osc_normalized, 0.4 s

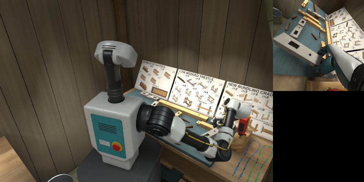R 490 -412 124, -2 2 -100, 60 80 1, 34, tips 15 22 124, 23 71 125, 5 71 125, -10 43 56, -22 41 51. Base. Camera -611 -391 960, 80 38 -47, 40 -91 -7

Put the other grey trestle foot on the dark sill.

[-0.007, -0.006, 0.003, 0.000, 0.000, 0.000, 0.61, 0.000, 0.000, 0.000, 0.000, 0.000, 0.000, 0.000, 0.000, 0.000, 0.000, 0.000, 0.000, 0.000, 0.000, 0.000, 0.008, 0.016, 0.016]
